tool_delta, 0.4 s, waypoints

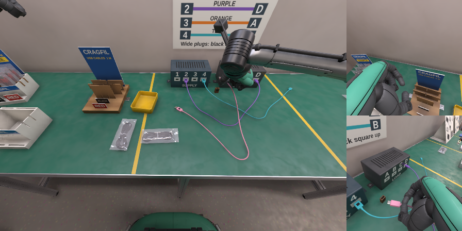R 200 278 397, -14 89 43, 95 0 31, 0, tips 18 40 107, 19 51 108, 7 45 63, -10 43 56, -22 42 51. L -336 68 354, 34 90 26, 63 -1 -78, 5, tips 17 -32 107, 18 -61 108, 6 -44 74, -10 -40 66, -22 -39 59. Base. Head 0 35. Camera 389, 0 76 65, 100 0 0

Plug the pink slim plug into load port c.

R486586499484499531500t501510494i502490494m500500500r500500500l500500500 L500500500500500500501t501500500i500499500m500500500r500500500l501500500 B500500500
